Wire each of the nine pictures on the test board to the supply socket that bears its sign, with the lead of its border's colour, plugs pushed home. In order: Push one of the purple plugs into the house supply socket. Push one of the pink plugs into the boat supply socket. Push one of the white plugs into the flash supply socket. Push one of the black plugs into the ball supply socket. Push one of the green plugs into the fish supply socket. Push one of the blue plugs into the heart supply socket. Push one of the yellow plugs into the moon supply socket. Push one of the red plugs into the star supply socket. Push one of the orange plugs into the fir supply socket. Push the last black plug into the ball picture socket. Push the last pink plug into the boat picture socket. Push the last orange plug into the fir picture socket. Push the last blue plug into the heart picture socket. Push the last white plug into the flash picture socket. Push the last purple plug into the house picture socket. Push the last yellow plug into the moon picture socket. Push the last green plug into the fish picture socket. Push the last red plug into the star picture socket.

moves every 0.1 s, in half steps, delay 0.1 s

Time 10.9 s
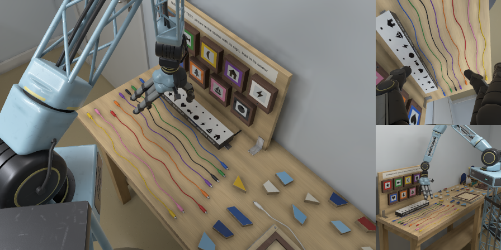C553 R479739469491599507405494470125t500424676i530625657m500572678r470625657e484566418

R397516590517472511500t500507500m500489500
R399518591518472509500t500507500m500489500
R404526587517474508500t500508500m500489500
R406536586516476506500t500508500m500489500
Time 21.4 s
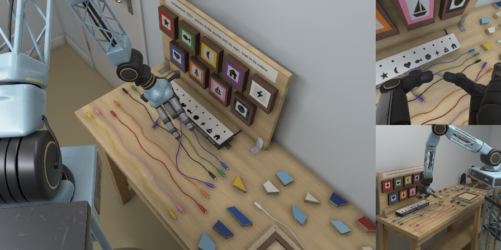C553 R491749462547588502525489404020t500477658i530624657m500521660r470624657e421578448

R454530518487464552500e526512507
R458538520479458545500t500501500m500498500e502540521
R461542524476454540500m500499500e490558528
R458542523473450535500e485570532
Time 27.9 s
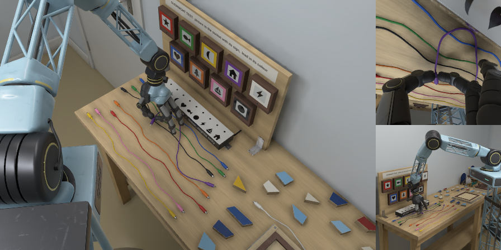C553 R469775472495597476590494457004t500481659i530598674m500508660r470596676e421608460

hold
R507490496504502495500
R513478494508506487500
R524460489515512476500
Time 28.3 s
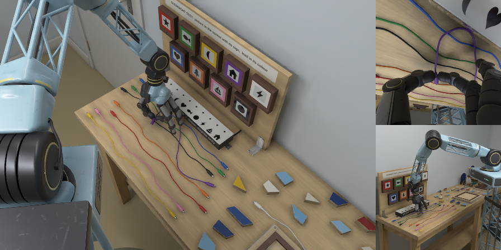C553 R471773472498598478589492455004t500481659i530595676m500508660r470594676e420605459

R534448482520518465500
R545436477525524455500
R552434473529526450500
R561440472531528446500
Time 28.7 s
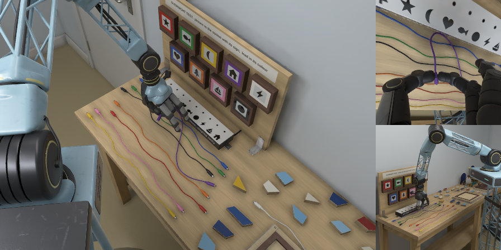C553 R480761468524597494576477439004t500481659i530595676m500508660r470594676e411592454

R565450471530528444500
R568460472529524442500
R566466473528522441500
R568472472527520439500
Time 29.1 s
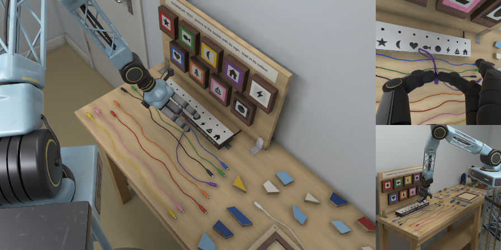C553 R494752463559581505553467422004t500481659i530595676m500508660r470594676e408590453

R566476476526520437500
R569480478527524439500
R578486480527528443500
R592498483532534450500
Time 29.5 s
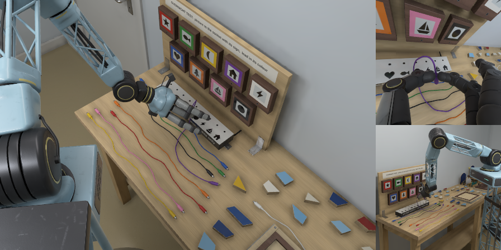C553 R512746458588546504521468408004t500481659i530595676m500508660r470594676e396609458

R601512486535538458500
R600526489536538467500
R593538491534534475500
R575542494527524482500
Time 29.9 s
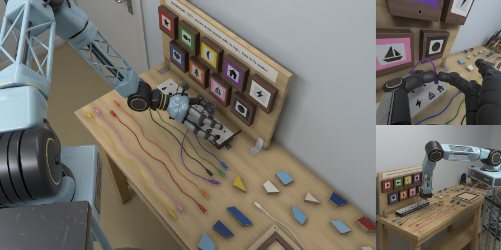C553 R530750456595528490494488401004t500481659i530595676m500508660r470594676e405630462

R553542496518516491500
R527536497
R512526497503502498500
R503516498
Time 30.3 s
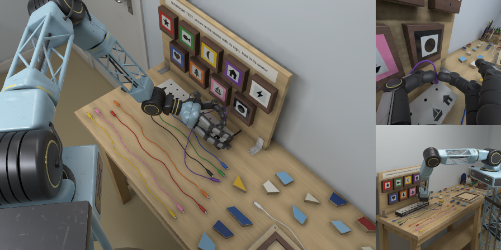C553 R537758455596525485486496401004t500481659i530595676m500508660r470594676e412640463

hold
hold
hold
R501518494507504500500
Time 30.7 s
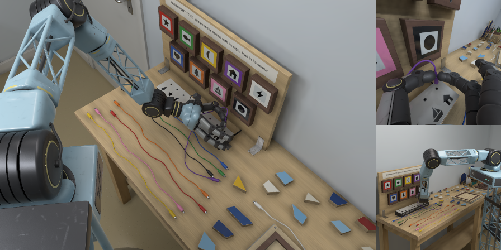C553 R537758455596525486486497401004t500481659i530595676m500508660r470594676e412641463

R502532492513510498500
R503534493511508498500
R502522499
R500514500
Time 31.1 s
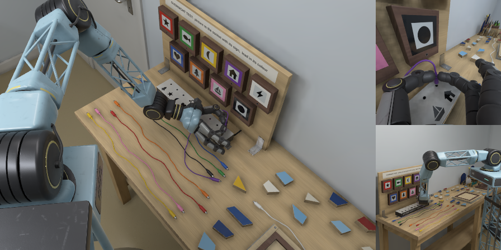C553 R538764454595524483481503402004t500481659i530595676m500508660r470594676e415646463

R500510500500500500500
R500512500
R500512500
R498512501
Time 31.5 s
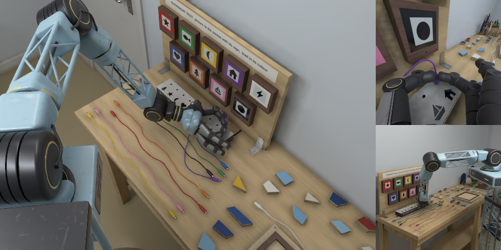C553 R538766454595524483481503402004t500481659i530595676m500508660r470594676e415648463

hold
R499510498
hold
hold
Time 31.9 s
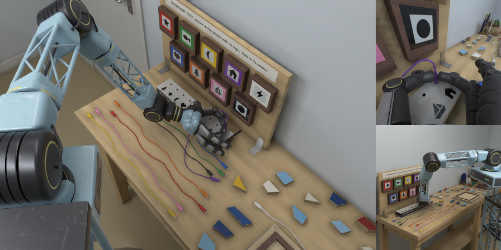C553 R538767454595524483481503402004t500481659i530595676m500508661r470594676e415648463

hold
hold
Ri500502500m500486492r500502499
R500500500t500505496i500511495m500495495r500512494
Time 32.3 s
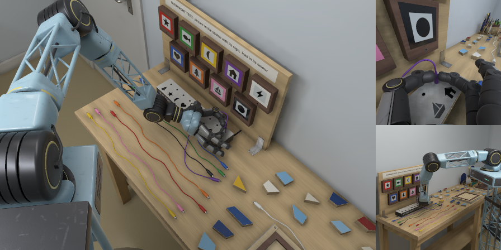C553 R538767454595524483481503402004t500481659i530595676m500508661r470595676e415649463

Rt500499498i500518490m500506498r500520489
Rt500496499i500524484m500512499r500522486
R503498501499502503500i500518487m500512500r500518487
R504494502500504507500i500512491m500508501r500512491
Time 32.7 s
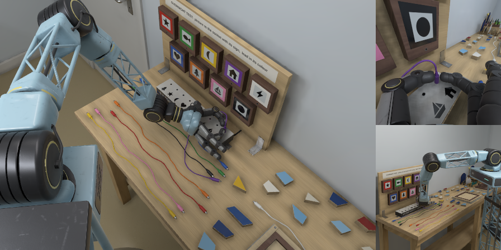C553 R538767454595525482481503402016t500479657i530619662m500518659r470618662e416648463

R506492506498504508500i500506495m500503501
R505494504497504509500
hold
Ri500503497m500499500
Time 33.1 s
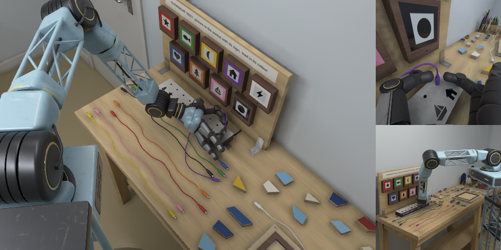C553 R538766454593530479478500402020t500477657i530622659m500521660r470625657e420643463

R500500500
Ri500504496
Rt500502500i500502498m500498500
R500500500501500502500t500505500m500495500
Rm500495500
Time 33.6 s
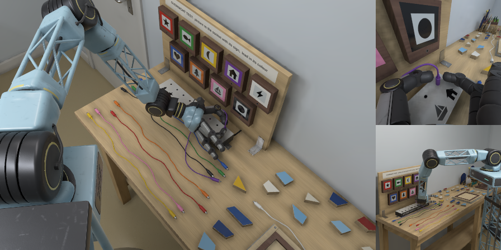C553 R538766455593531480478501402014t500480658i530622660m500517660r470625657e420642463

R499500498t500504500m500495500
Rt500503500m500495500
Rt500503500m500495500
Rt500504500m500495500
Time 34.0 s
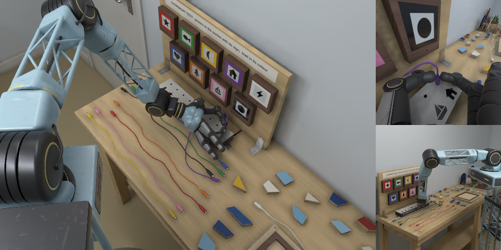C553 R538766454593531480478501402006t500483658i530621660m500512660r470625657e420642463

Rt500504500m500495500
Rt500504500m500500499
Rt500502499m500496498
Rt500505497i500499500m500490495r500496503
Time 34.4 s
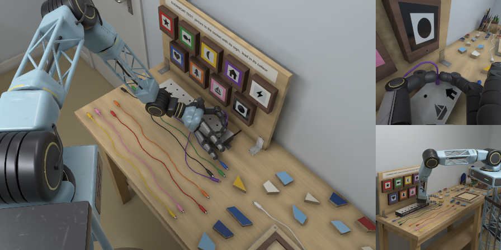C553 R538766454593531480478501402002t500486658i530621660m500511661r470625657e420642463

R502500499t500507495i500496504m500485492r500492506
Rt500508495i500493505m500485491r500493506
Ri500493505m500485491r500492506
Ri500492506r500492506
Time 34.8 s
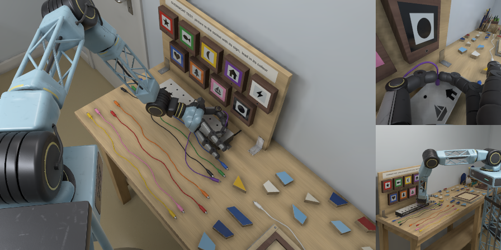C553 R539766454593531480478501402001t500486658i530613667m500510661r470615665e420642463

Rt500510494i500492505m500482489r500492506
R498502501t500516489i500496503m500473481r500492505
Rt500519486i500498501m500469476r500492505
R498504501t500520486i500497501
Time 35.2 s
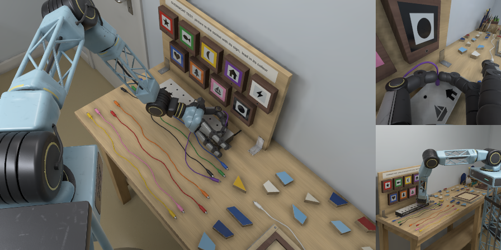C553 R539766454593531480478501402000t500486658i530608671m500509661r470606671e420642463

Ri500499501m500469476r500494503
R497508499i500496502r500495503
R497512499r500495502
R496516501499500503500i500501499r500496502
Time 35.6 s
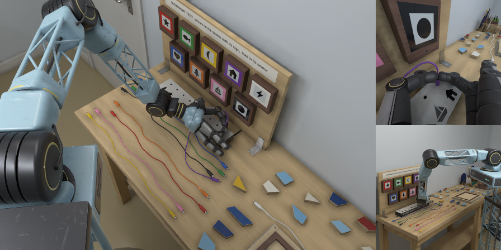C553 R539766454593530480478501402000t500487658i530600675m500509661r470600674e420643463

R497518502
Rr500497501
hold
R496510501
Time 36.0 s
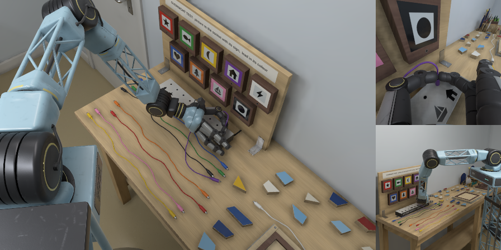C553 R539766454593530479478501402000t500487658i530602674m500509660r470595676e420643463

R496502501e505492504
hold
hold
hold
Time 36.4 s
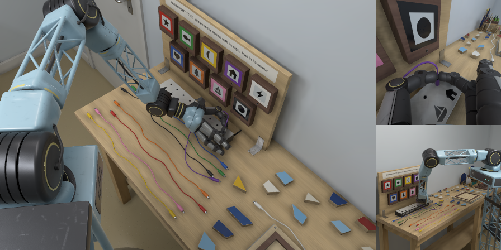C553 R539766454593531480478500402000t500487658i530603674m500509661r470595676e421642463

Rt500518488i500507496m500472479r500503499
R497500502t500508494i500509494m500486489r500514493
Rt500496499i500516489m500504497r500517491
Rt500492500m500510499r500516490
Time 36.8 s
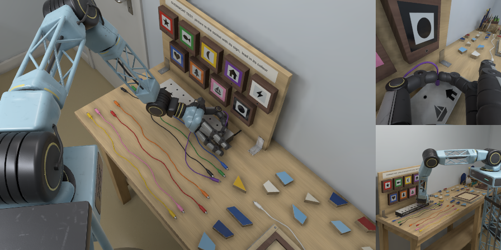C553 R539766454593531480478500402003t500485657i530612668m500511659r470609669e421642463

Rt500492501m500511500r500515489
Rt500494501r500513490
Rt500498500i500505496m500503500r500509492
Ri500505496
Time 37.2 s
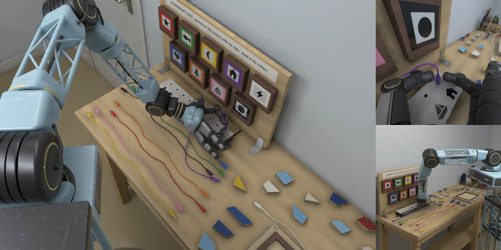C553 R538766455593531480478500402018t500479658i530617663m500520660r470623659e421641463

Ri500505496m500499500
Ri500505495
R499498498
R497498499i500504496
R491494501i500503497
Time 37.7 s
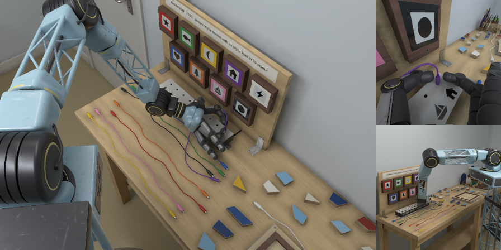C553 R538766454593531479478500402018t500479658i530620661m500519660r470624657e421641463

R483492504i500503497
R468486507501500502500
R448480513502500503500i500503497
R426474518508502509500i500503497
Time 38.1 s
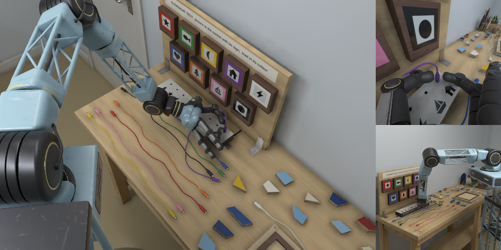C553 R534764455593532480478501402018t500479658i530619662m500519660r470624657e417637463

R406470521514502517500i500506494
R392466526518504524500
R382466528523506531500
R378466530526508536500
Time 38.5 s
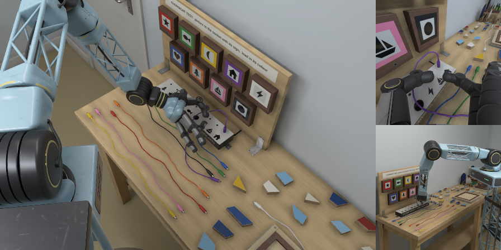C553 R514758460587546482476508403018t500479658i530619662m500519660r470624657e408616461

R378466530527508537500
R378468530528510539500e509374463
R377474531529510543500
R378478533528512546500
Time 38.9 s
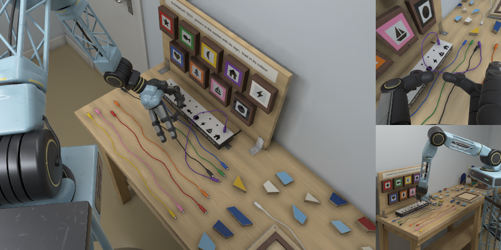C553 R488752466572569489467520408018t500479658i530619662m500519660r470624657e407591454

R378482533529514548500
R377484536529516551500
R377488536527516552500
R379488535525518553500
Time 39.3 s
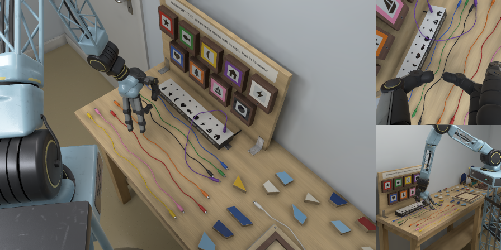C553 R459749474541591501449524417018t500479658i530619662m500519660r470624657e414574446

R381490533524518554500
R381494533522518555500
R385506533521516553500
R391528531516516549500
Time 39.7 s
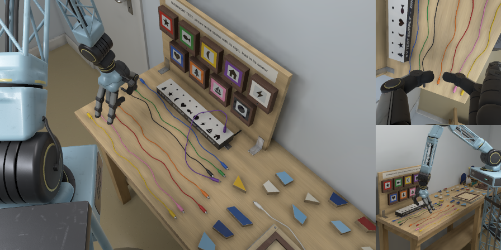C553 R437747480512599512434517427018t500479658i530619662m500519660r470624657e425567442

R397552530513514544500
R410570526511512538500
R420578524510508534500
R436572519508506526500
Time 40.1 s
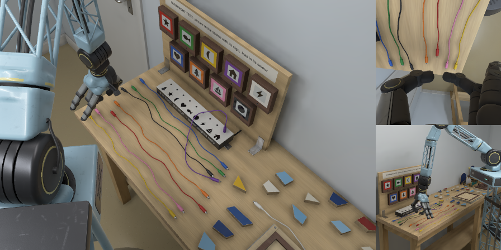C553 R416758486486597520424503435018t500479658i530619662m500519660r470624657e428580449

R456556513506506520500
R476536507
R489520502
R497508502502500503500
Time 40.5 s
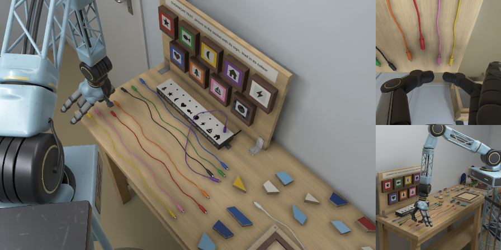C553 R407768488476594524422496437018t500479658i530619662m500519660r470624657e427589453

hold
hold
hold
R499500498
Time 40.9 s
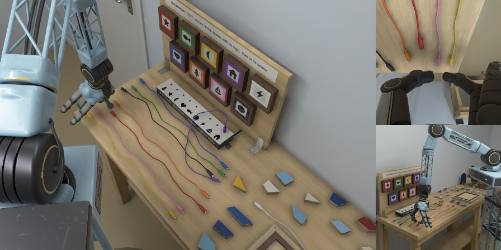C553 R407769488475594524422495437018t500479658i530619662m500519660r470624657e428589453

hold
R502502499
R502512496498500501500
R503526493497500502500
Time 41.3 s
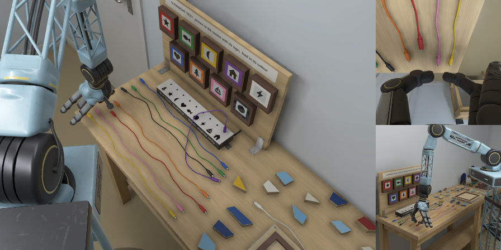C553 R407769488475594524422495437018t500479658i530619662m500519660r470624657e428590453

R505540489498500504500
R507548488496500505500
R505546489
R504536495
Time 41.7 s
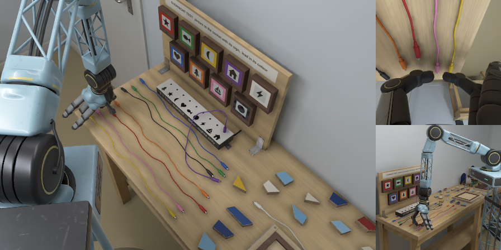C553 R408777486472594522422492438018t500479658i530619662m500519660r470624657e433599456

R501526497
R499518498
hold
hold
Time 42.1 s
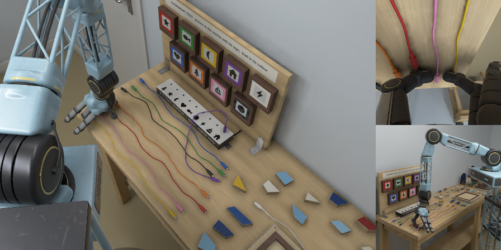C553 R408782486472594522422491437017t500479657i530619662m500519660r470624657e431602458

hold
Rt500500501
hold
hold
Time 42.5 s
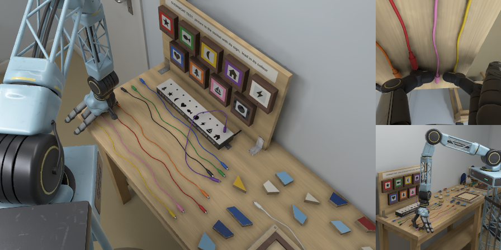C553 R408782485472594522422491437017t500479658i530619662m500519660r470624657e431602458

R498502501t500499501
R499504503
hold
hold
hold
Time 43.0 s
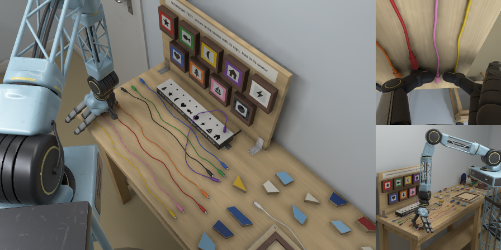C553 R408782486472594522422492438017t500480657i530619662m500519660r470624657e431602458

Rt500503501m500496500
Rt500504501m500495500
hold
Rt500503500m500495500
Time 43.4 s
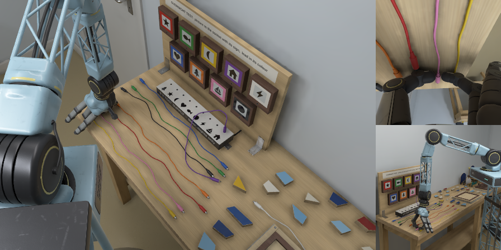C553 R408782486472594522422492438009t500483657i530619662m500515660r470624657e431602458

Rt500503500m500495500
Rm500495500
Rt500499501m500499500
Rt500501499i500504496m500495497r500498502
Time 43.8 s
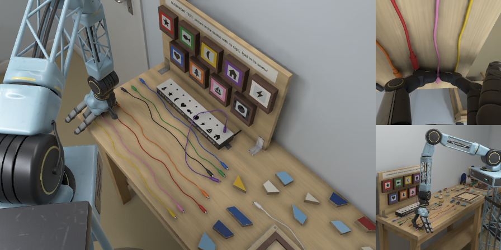C553 R408782486472594522422492437005t500484657i530619662m500512661r470624657e431602458

Rt500505497i500501500m500490494r500496504
Rt500507496i500496503m500487492r500493506
Ri500494505r500492506
Rt500508496i500492506m500486492r500492506
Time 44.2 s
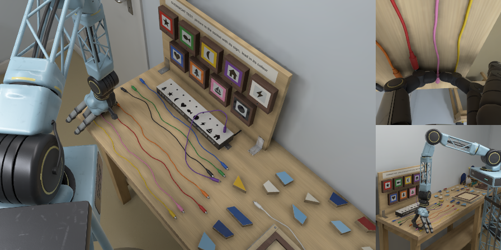C553 R408782486472594522422492437005t500484657i530615665m500512660r470618662e431602458

Ri500492505r500492506
Ri500494504r500492505
R500496500i500494504r500492505
R500488500i500493504r500492505
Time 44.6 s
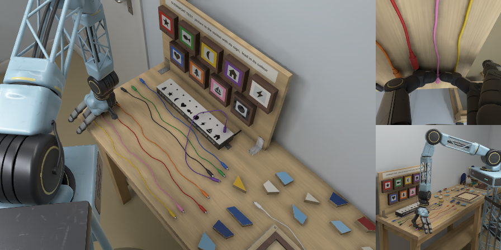C553 R408782486472594522422492437005t500484657i530607671m500512660r470608669e431602458

R500474500t500506497i500496502m500489494r500492505
R499458498t500504498i500497501m500493496r500492504
R500462500i500497501m500494497r500492504
Ri500496502r500493503
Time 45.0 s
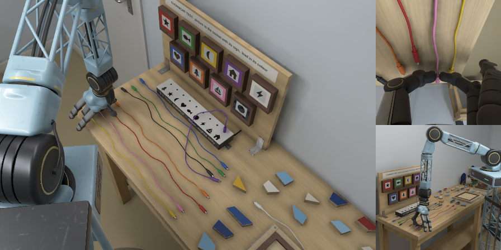C553 R408775486472594522422492437005t500484658i530600674m500511660r470597675e433596455

Ri500495502r500496502
Ri500495502
hold
R505494497499500498500t500506497i500501499m500490495r500503499
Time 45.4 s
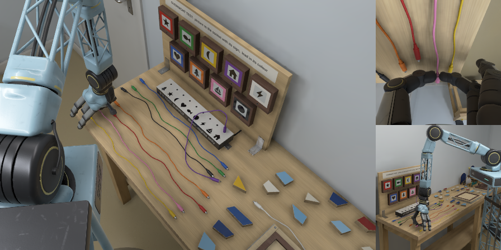C553 R408775486472594522422491437005t500484658i530595676m500511660r470595676e433596455

R514488496497498492500t500509495i500502499m500486492
R529474490493496483500i500501500m500485491r500501500
R548456482490492471500t500510495i500499501r500499500
R570444475486488461500t500511494m500483490r500498501
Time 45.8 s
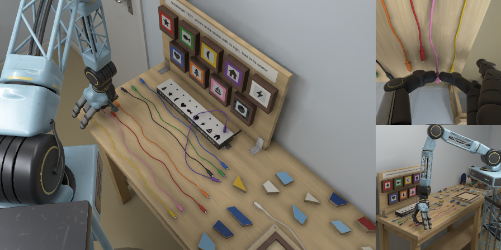C553 R414770484482597517424498435004t500484658i530597675m500511660r470597676e430589453

R585436473482486454500t500513492m500480487
R599440473480486451500t500515491i500499500m500477485e487444473
R607448473479486449500t500517489m500475482r500499500e478462481
R607458470476486449500t500519487m500472480
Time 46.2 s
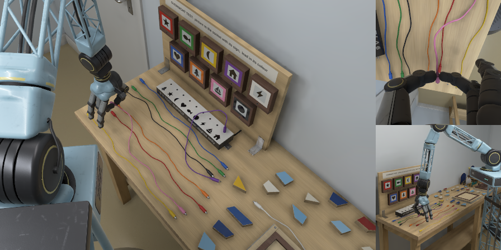C553 R434759478513599505433512427004t500484659i530595676m500511660r470595676e426577447

R614466473474486450500t500520485m500470477
R619470474472488451500
R619474474472488451500
R617474473472488451500
